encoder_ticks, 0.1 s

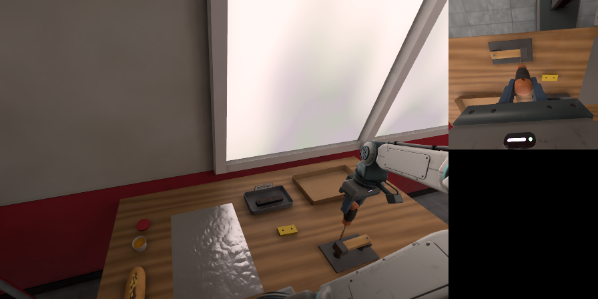R joints 112 34 69 109 -37 62 -28, 280 -400 241, -1 -1 -100, 2 100 -1, 33. Torso joints 600. Base. Camera 8 124 769, 78 -24 -57, -29 -96 0
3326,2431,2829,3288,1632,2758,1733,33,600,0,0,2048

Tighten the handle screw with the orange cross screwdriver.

3347,2430,2834,3293,1647,2772,1714,0,600,0,0,2048
